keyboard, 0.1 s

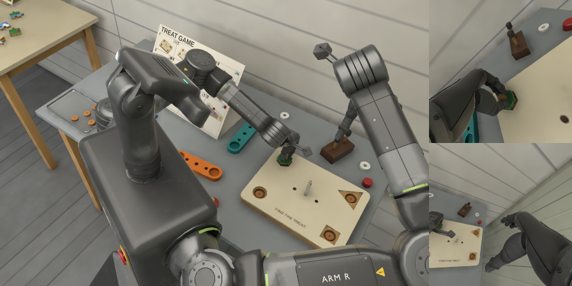R 323 551 530, 0 100 0, 85 0 52, 96, tips 15 -12 123, 21 106 124, 4 106 125, -13 107 122, -28 104 102. L 259 941 758, 0 100 2, -61 2 -79, 9, tips 15 -32 124, 24 -55 125, 6 -58 126, -10 -43 56, -22 -42 51. Base. Camera 1010, 1 76 65, 100 -1 0

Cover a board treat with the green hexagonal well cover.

L> f4 x9
